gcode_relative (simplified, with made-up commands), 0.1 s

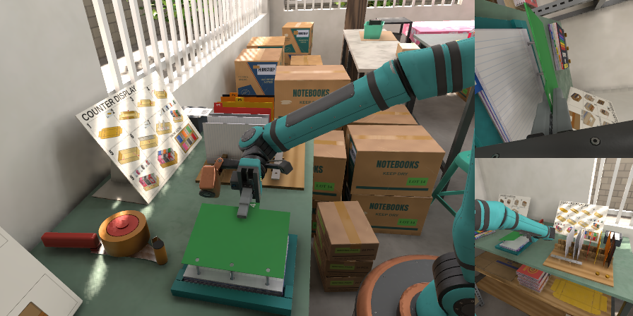R 631 -49 919, 30 92 -24, 7 23 97, 1. Base. Camera 669 472 1369, -5 -86 -51, -99 9 -5

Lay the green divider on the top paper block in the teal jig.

G91 G1 X0.4 Y-0.3 Z-1.6 A0.0 B0.0 C0.0 S0.0
